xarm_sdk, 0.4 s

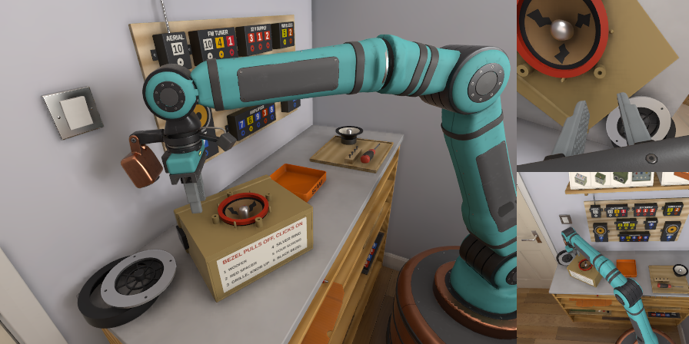R 724 462 999, 1 0 -100, -45 89 0, 34. Camera 377 824 1301, 43 -78 -46, -90 -43 -10
arm.set_servo_cartesian([724.3, 461.6, 999.0, -180.0, 0.4, -153.5])
arm.set_gripper_position(262)

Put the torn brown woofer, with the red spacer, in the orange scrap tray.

arm.set_servo_cartesian([663.2, 398.2, 991.1, -179.9, 0.3, -153.5])
